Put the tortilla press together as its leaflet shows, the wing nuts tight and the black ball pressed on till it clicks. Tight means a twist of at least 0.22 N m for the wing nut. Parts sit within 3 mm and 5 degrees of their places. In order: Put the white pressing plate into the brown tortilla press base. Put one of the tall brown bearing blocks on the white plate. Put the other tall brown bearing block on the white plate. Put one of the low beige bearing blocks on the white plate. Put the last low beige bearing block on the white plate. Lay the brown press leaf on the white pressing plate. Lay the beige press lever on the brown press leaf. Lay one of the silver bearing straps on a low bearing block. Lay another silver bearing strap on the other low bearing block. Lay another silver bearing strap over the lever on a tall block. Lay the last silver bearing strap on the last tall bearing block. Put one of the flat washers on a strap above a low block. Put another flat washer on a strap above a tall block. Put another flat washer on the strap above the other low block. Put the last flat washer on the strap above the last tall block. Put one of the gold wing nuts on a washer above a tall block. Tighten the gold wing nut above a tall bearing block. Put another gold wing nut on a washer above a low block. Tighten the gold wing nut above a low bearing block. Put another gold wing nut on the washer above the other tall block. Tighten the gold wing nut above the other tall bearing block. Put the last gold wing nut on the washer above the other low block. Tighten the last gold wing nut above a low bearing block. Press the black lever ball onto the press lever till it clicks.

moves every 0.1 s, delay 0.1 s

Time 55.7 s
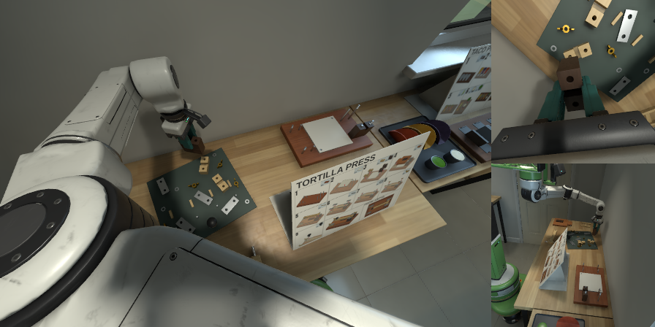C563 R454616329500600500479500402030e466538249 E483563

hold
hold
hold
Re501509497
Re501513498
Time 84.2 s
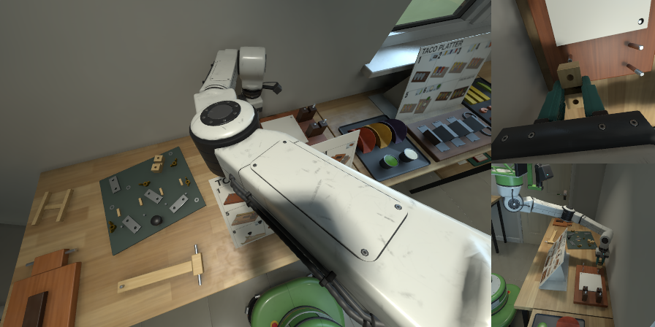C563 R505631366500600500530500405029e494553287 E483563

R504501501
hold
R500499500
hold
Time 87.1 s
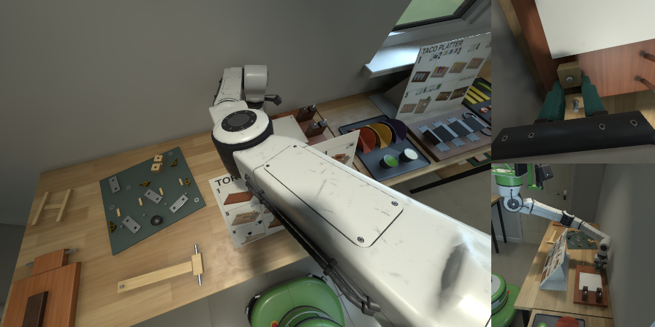C563 R507644367499600499530499405029e500559289 E483563

hold
R500499500500500500510
R500499500500500500507
hold
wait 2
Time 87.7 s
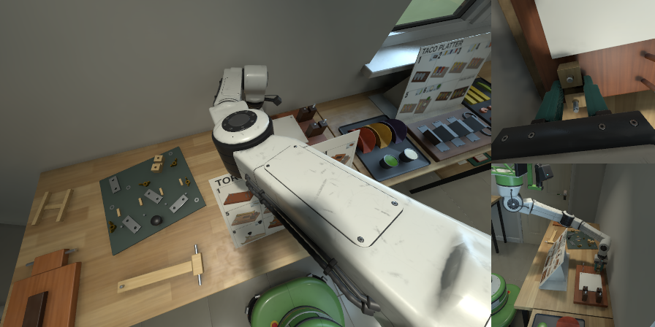C563 R507644367499600499530500405039e500559289 E483563

hold
hold
hold
R501491499
R500481499e491488498
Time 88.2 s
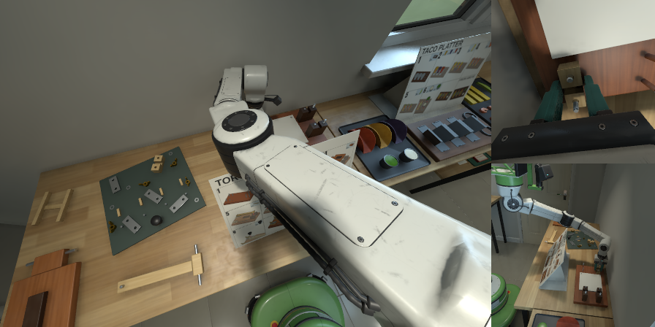C563 R507644367499600499530499405036e500559289 E483563

R498469496e484482494
R496464490e478481488
R492472475e469487475
R487485460e464494463
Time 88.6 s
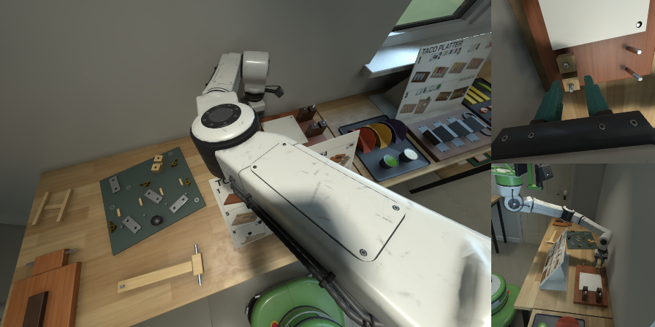C563 R506631364499600500530500405036e493553286 E483563

R485495453e465499458
R486499456e471500459
R489503463e479502466
R491505472e486502474
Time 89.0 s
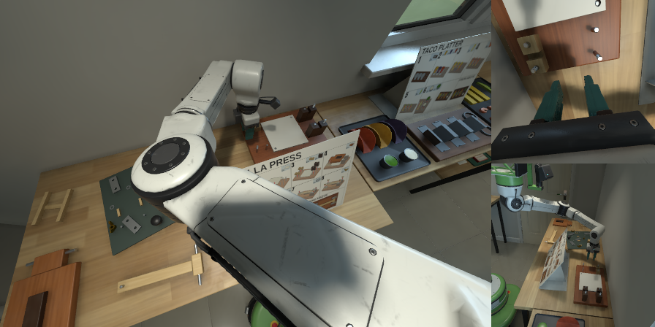C563 R500629346499600500530500405036e479552270 E483563

R495509484
R498510494
R500507499
hold
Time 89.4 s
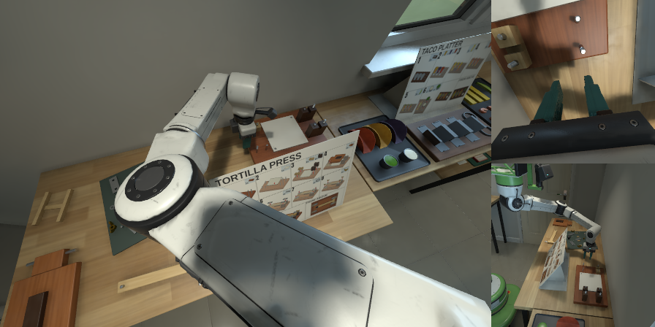C563 R498633340499600499530500405036e476553263 E483563

hold
B500501500
B502507500
B506519500
B510532500
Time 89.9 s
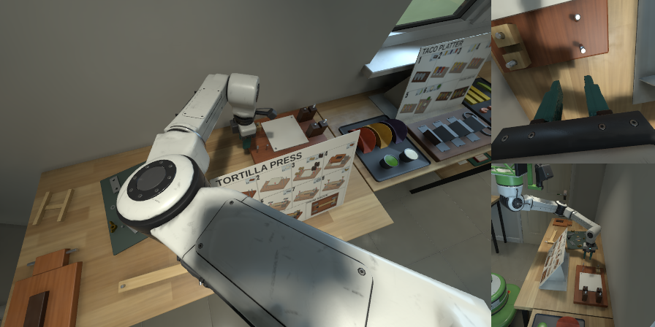C563 R498633340499600499530500405036e475554263 E483563

B514543500
B516550500
B517555500
B518557500
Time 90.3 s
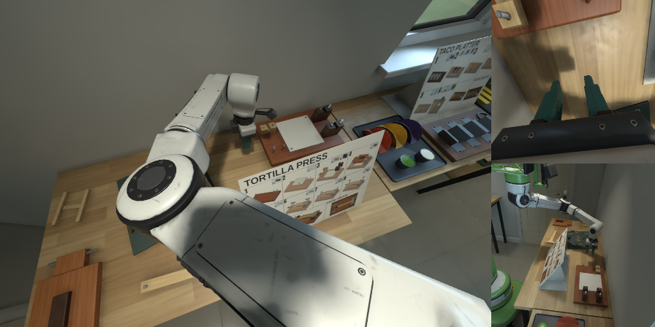C563 R498633340499600499530500405036e476554263 E483563

B517555500
B515549500
B513539500
B509528500
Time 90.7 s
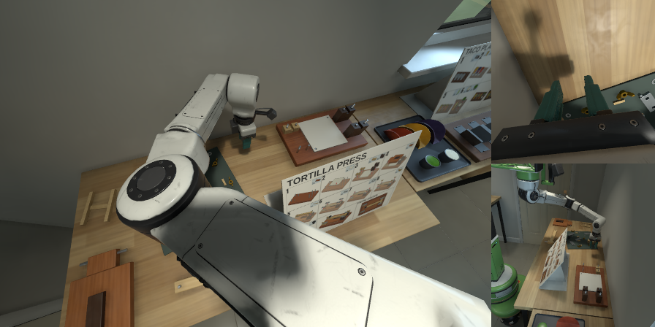C563 R498633340500600499530500405036e476554263 E483563

B505515500
hold
hold
hold
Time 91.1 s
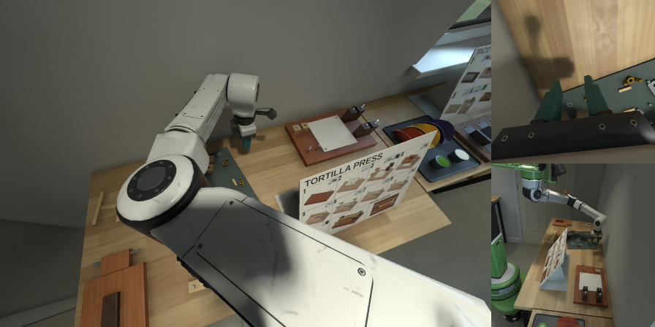C563 R498633340500600499530499405036e476554263 E483563

R494500497500494500506
R487500494500486500500
R478499490500477500500
R471499488500471500500
